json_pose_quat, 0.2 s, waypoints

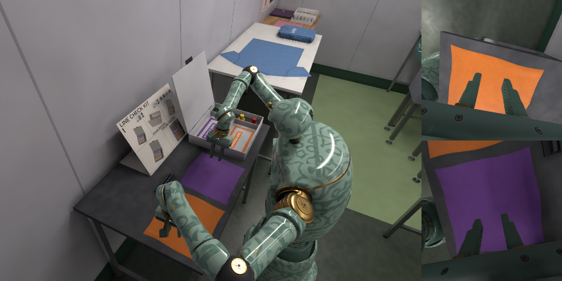R 434 -84 912, 6 28 -96, 98 -20 0, 32. L 498 324 912, -2 1 -100, 98 -19 -2, 36. Base. Camera 315 759 1765, 13 -74 -66, -97 -22 6
{"right": {"position": [0.434, -0.084, 0.912], "rotation": [0.089, -0.767, -0.625, -0.113], "gripper": 0.032}, "left": {"position": [0.498, 0.324, 0.912], "rotation": [0.010, -0.772, -0.636, 0.005], "gripper": 0.036}, "base": [0.000, 0.000, 0.000]}

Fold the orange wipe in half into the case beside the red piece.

{"right": {"position": [0.443, -0.029, 0.911], "rotation": [0.065, -0.773, -0.625, -0.087]}, "left": {"position": [0.504, 0.323, 0.909], "rotation": [0.010, -0.777, -0.629, 0.005]}}
